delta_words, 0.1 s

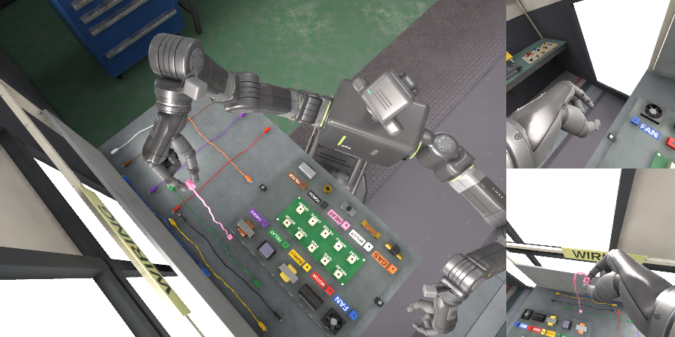R -131 549 169, 37 79 -49, -79 0 -61, 2, tips 16 34 124, 16 57 126, 7 45 62, -10 43 56, -22 42 51. L 452 961 -115, -33 94 -8, -22 0 98, 15, tips 15 -26 125, 15 -68 126, 6 -43 74, -10 -40 66, -21 -39 59. Base. Camera 1169, -1 94 33, 100 1 0

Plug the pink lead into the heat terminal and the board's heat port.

R right 0 tipaway 0 close 2t501510497i501490496m500500500r500500499l500500500 L right 0 close 1t500500500i499499500m500500500r500500500l500500500 B500500500
